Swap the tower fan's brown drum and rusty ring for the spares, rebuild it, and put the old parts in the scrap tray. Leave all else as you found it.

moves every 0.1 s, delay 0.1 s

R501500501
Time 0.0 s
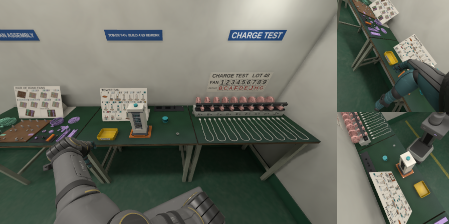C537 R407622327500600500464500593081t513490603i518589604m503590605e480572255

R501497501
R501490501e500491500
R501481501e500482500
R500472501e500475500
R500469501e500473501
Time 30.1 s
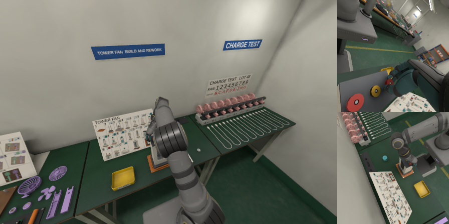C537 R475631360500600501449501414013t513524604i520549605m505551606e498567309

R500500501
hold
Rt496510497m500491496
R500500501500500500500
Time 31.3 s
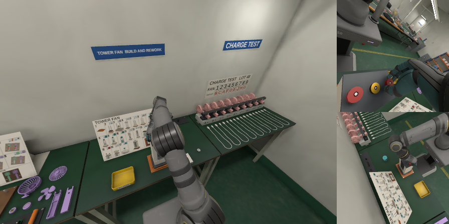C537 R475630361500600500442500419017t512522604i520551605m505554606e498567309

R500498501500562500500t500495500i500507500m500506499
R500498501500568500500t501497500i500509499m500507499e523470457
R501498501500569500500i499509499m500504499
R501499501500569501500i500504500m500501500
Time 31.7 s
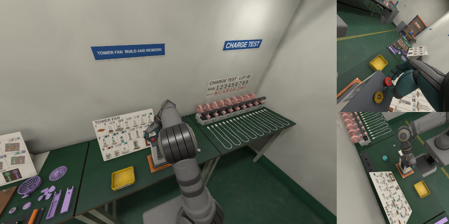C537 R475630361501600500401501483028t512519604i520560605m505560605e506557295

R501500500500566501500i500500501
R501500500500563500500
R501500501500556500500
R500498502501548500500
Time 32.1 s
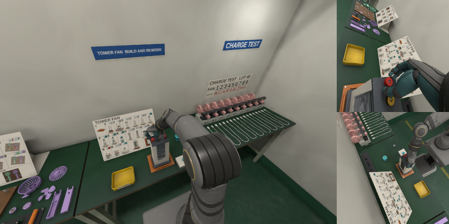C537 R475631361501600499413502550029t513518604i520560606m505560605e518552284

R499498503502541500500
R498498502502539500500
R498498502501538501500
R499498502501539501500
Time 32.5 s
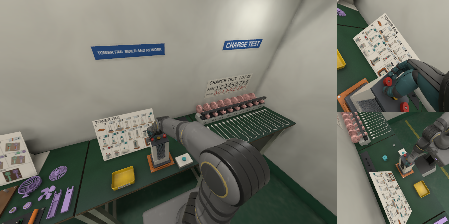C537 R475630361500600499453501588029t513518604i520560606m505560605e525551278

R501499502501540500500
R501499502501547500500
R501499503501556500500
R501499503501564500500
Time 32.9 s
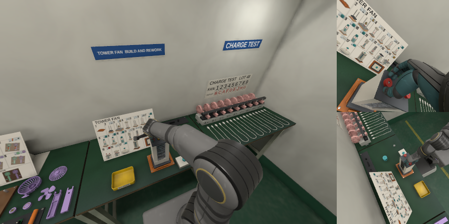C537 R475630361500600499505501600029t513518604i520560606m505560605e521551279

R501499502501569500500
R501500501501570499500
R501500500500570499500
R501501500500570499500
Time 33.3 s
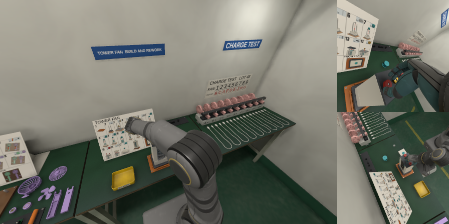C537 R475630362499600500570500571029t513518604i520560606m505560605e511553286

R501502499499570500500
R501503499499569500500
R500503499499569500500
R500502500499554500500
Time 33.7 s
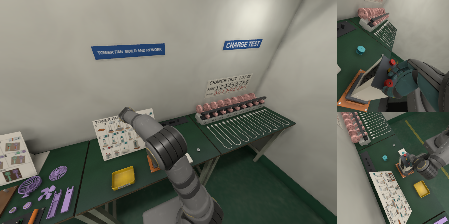C537 R475630361500600501600500496028t513518604i520559606m505560605e496562298

R500501500499532500500
R501500500
hold
hold
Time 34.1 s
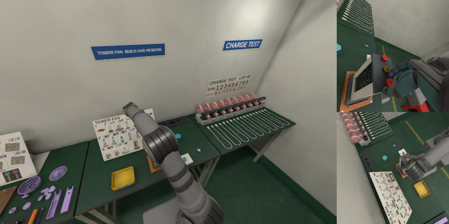C537 R475631361500600500591500459028t513518604i520559606m505560605e492569305

R501500501500500500500i500498499
Rt500504500i500494499m500495500
Ri500495500
Rt500504500i500496500m500495500
Rt500504500i500496500m500495500
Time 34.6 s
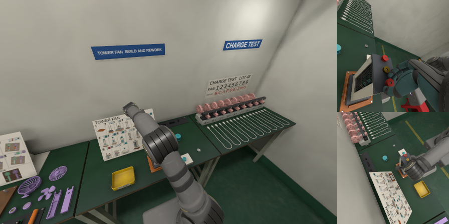C537 R475631361500600500591500458021t513522604i520555605m505556605e492569305

Ri500495500m500495500
Rt500503500m500497500
Rt500499500i500496500m500500499
Ri500495500m500501499
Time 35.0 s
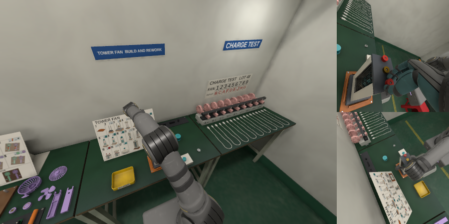C537 R475631361500600500591500459015t513524604i520550605m505553606e492569305

Rt500504499i499498499m500496499
Rt501510498i499497498m500494498
Rt500508498
Rt500508498i499496498
R500499500500497500500t500508498m499494498
R500499500500491500500i499496499
R500499500500476500500
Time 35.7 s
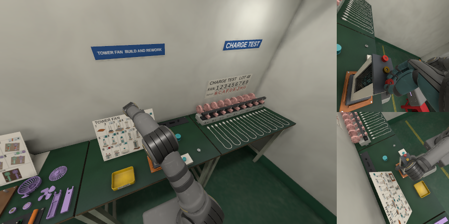C537 R475631361500600500592500460013t513525604i520549605m505552605e492569305

R500499501500459500500t500509498m500494498
R500499501500445500500t500510497i499495498
R500499501500439500500t500512496i499494498m500493497
R501499500500437500500
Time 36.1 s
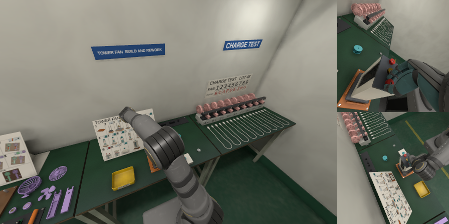C537 R475631362500600500598500517013t513525604i520549605m505551605e497561296

R501499500500437500500
R501499500500437500500t499513496
R501499500500437500500
R501499501500437500500
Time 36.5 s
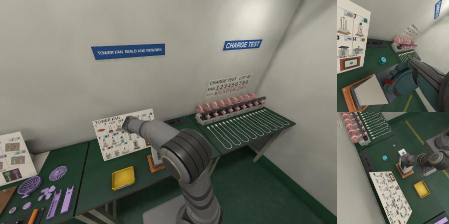C537 R475631362500600500559500581012t514525604i520548605m505551605e511553286

R502499501500437500500
R502499501501440500500
R502500500500446501500
R502500501500452501500
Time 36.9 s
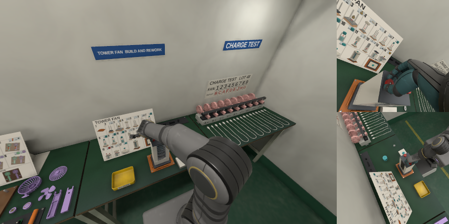C537 R474631361501600499498501600012t514525604i520548605m505551605e520551280

R502499502500457501500t497513496i499496499
R503499502501460501500
R503500503501461501500
R503500503500460500500
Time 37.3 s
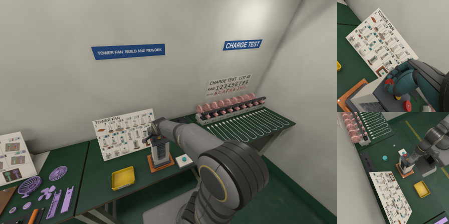C537 R474631361501600500448501586013t514525604i520549605m505551605e525551278

R502500503500457500500
R501500503500453501500
R500500503500447502500e461507526
R501499504500442502500
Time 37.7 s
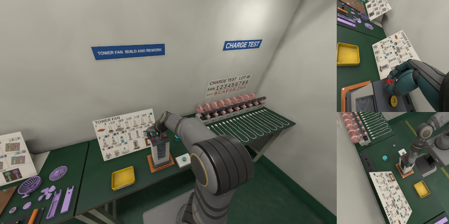C537 R475631361501600500409501541013t514525604i520549605m505551605e518552284

R500499504500438502500
R501500503500437501500t496512496
R501500502499437501500
R502500501499437500500
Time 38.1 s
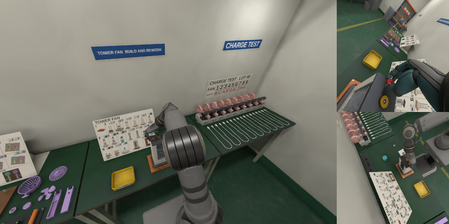C537 R475631361501600501403501477013t512525604i520549605m505552605e507557294

R502500502499437500500
R501500501499439500500e479530533
R501500501498456500500
R500500501498476500500
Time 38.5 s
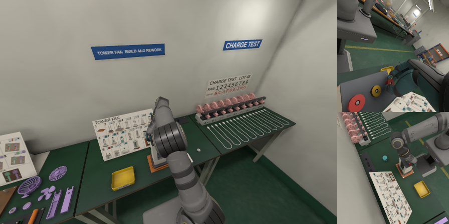C537 R475631361500600501443501418013t512525604i519549605m505552605e499566307

hold
hold
hold
R499500501500502500500t499509498i500496499m500494498
R499500501500504500500t500504499i500499499m500497499
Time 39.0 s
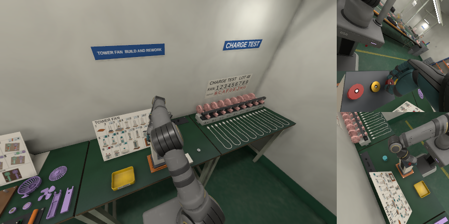C537 R475631361500600500455500411013t512525604i519549605m505552605e497569310

R499499501500507500500t500499500i500501500m500501500
R500499501500511500500
R500498501500529500500t499498500i499502500m500502500
R499497501500548500500t499498500i499502500m500502500
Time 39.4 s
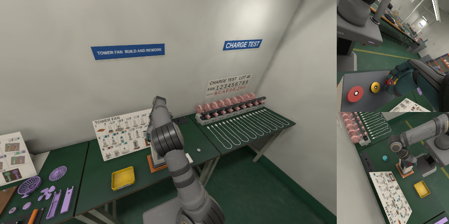C537 R475630361500600500446500416016t512524604i520551605m505554605e498567308

R500497501500563500500t500495500i500506500m500505500
R500498501500568501500t501496500i500509499m500505499e523470458
R501499501500569501500t501498500i500508499m500504500
R501499500500568501500i500504500m500501500
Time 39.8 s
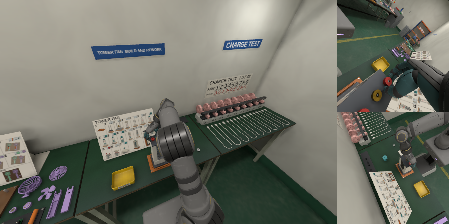C537 R475630361501600500404501473027t512519604i520558605m505559605e506557295

R501500500500566500500i500500501
R501500501500563500500
R501500501500556500500
R500499502501548500500
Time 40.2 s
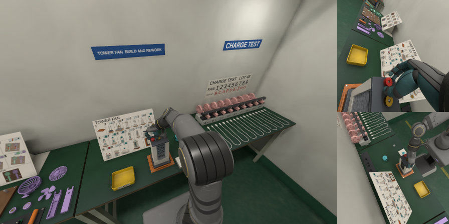C537 R475630361501600499413502550028t512519604i520560606m505559605e521551282

R499498502502542500500
R498497502502540500500
R499498502501539501500
R499498502501540501500
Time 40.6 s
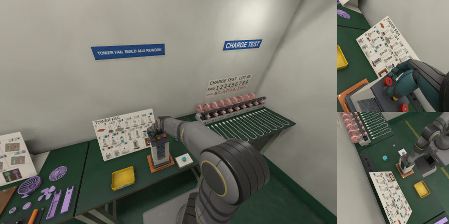C537 R475630361501600499449501586027t512519604i520560606m505559605e526551278

R500499503501540500500
R500499503501547500500
R501499503501557500500
R501499502501565500500
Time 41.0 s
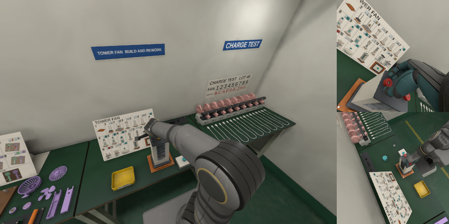C537 R475630361500600499490501599027t512519604i520560606m505559605e523551278

R501499502501569499500
R501500501501570499500
R501501500500570499500
R501501500500570500500
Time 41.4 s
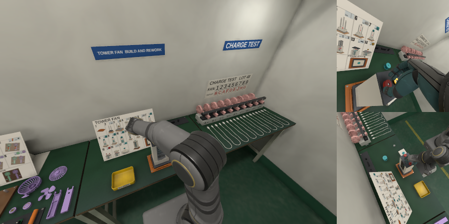C537 R475630362499600500571500570028t512519604i520560606m505559605e506555289

R501502499499570500500
R501502499499570500500
R501503499499569500500
R500502500499552500500
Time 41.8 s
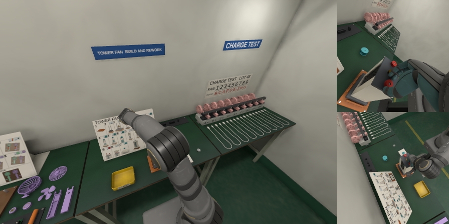C537 R475630361500600501600501493027t512519604i520560606m505559605e494565301

R500501500499530500500
R501500500499511500500
hold
hold
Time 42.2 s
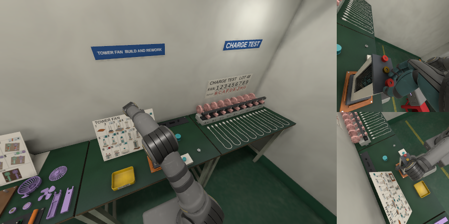C537 R475631361500600500591500458027t512519604i520559606m505559605e492569305

Ri500497499m500499500
Rt500504500i500494499m500495500
hold
Rt500504500i500496500m500495500
Rt500503500i500497500m500495500
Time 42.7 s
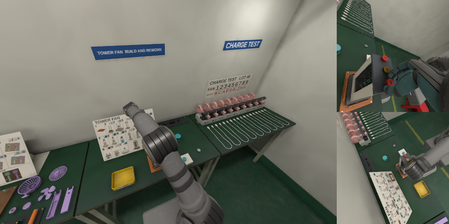C537 R475631361500600500591500458019t512523604i520554605m505555605e492569305

Rt500503500i500497500m500495500
Rt500499500i500496500m500500499
Rm500500499
Ri500496500
Rt501504500i500499500m500498500
Rt501508499i500498499m500496499
hold
Rt500507498m500496498
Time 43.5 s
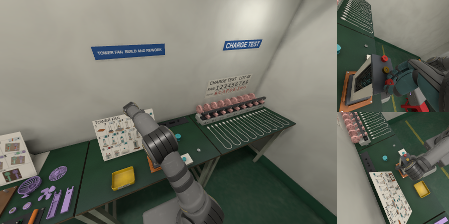C537 R475631361500600500591500458014t513525604i520550605m505553605e492569305

R500500501500496500500t500508498i499496499m500495498
R500500501500490500500
R501499501500474500500t500509498i499495499m500494499
R501500501500457500500m500494498
R501499501500445500500
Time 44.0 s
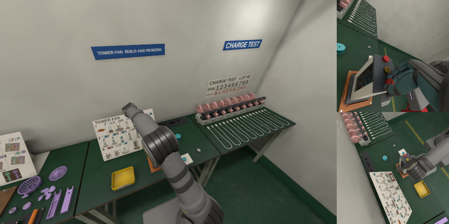C537 R475631361500600500597500476013t513525604i520549605m506552606e493565301

R500500501500439500500
R500499501500437500500
R501499501500437500500t501512496
R501499500500437500500t501514496i499496498m499494498
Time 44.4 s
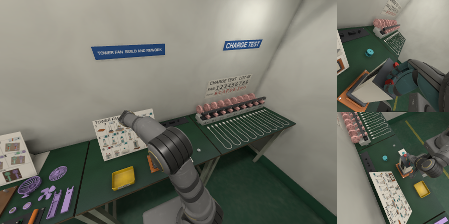C537 R475631362500600500589500547013t513524605i520548605m506551605e504556290

R501500500501437500500t500515495
R501500500500437500500
R501500501500438500500
R502500501500442500500t499514496
